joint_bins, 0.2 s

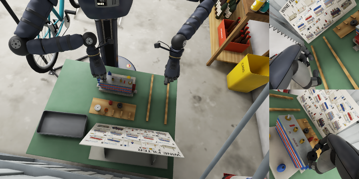R joints 56 41 -87 133 21 -87 81, 402 -83 929, 0 0 -100, 98 17 0, 15, tips 13 25 124, 15 67 125, 7 45 63, -10 43 56, -22 42 51. L joints 67 71 -87 119 50 -47 42, 491 262 951, 0 0 -100, -94 34 0, 17, tips 17 -24 106, 17 -69 107, 6 -43 74, -9 -40 66, -22 -39 59. Torso joints 766. Camera 892 -66 1751, -41 16 -90, 21 97 8

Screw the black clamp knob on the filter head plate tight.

124 115 131 125 124 98 158 1 128 128 128 128 128 128 128 128 128 128 128 128 128 128 128 128 128 128 128 128 128 128 47 128 128 128 128 128 128 128 128 128 128 128 128 128 128 128 128
